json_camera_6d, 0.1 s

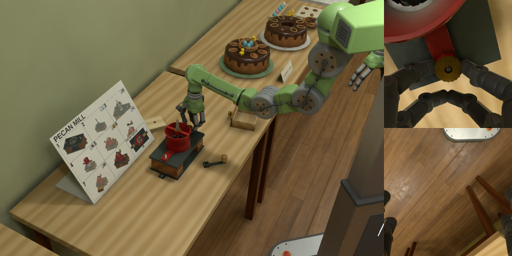R 733 -183 1779, -1 77 64, -97 14 -18, 126, tips 18 -74 147, 18 74 147, -18 74 147, -18 -74 147. L 2 -10 1819, -5 79 62, -63 -51 59, 23, tips 20 19 146, 18 -20 146, -18 -5 141, -18 5 141. Base. Camera 2078, 1 -77 -64
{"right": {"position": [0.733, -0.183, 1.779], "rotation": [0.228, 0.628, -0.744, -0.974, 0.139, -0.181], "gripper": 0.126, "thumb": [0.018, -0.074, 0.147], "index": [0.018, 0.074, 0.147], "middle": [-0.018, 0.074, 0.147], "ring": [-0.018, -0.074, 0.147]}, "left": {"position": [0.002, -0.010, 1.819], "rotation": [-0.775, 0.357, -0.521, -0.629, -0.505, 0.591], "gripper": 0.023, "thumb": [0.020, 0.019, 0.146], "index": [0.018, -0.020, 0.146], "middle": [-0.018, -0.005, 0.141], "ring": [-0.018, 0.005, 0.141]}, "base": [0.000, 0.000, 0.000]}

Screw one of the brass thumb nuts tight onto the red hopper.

{"right": {"position": [0.732, -0.183, 1.779], "rotation": [0.228, 0.628, -0.744, -0.974, 0.139, -0.181], "gripper": 0.126, "thumb": [0.018, -0.074, 0.147], "index": [0.018, 0.074, 0.147], "middle": [-0.018, 0.074, 0.147], "ring": [-0.018, -0.074, 0.147]}, "left": {"position": [0.002, -0.009, 1.818], "rotation": [-0.812, 0.326, -0.484, -0.581, -0.527, 0.620], "gripper": 0.007, "thumb": [0.018, -0.006, 0.134], "index": [0.019, 0.016, 0.128], "middle": [-0.018, 0.012, 0.131], "ring": [-0.018, -0.012, 0.131]}, "base": [0.000, 0.000, 0.000]}
